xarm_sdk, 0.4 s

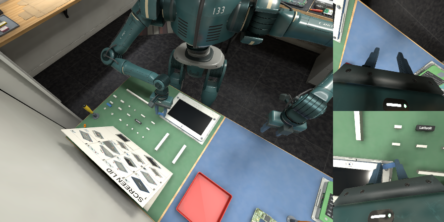R 371 -101 49, 28 0 -96, -1 -100 0, 35. L 366 400 172, 0 0 -100, -4 100 0, 50. Base. Camera 719 87 802, -43 -19 -88, -33 94 -4
right.set_servo_cartesian([371.0, -101.3, 49.2, 180.0, -16.1, -0.5])
right.set_gripper_position(270)
left.set_servo_cartesian([366.1, 399.8, 172.5, 179.9, 0.2, -177.7])
left.set_gripper_position(388)
base.move(0.0, 0.0, 0.0)

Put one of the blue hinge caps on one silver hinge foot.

right.set_servo_cartesian([332.5, 4.0, 48.8, 179.9, -16.0, -7.2])
right.set_gripper_position(193)
left.set_servo_cartesian([366.1, 399.9, 172.5, 179.9, 0.2, -177.7])
base.move(-0.1, 0.0, 0.0)
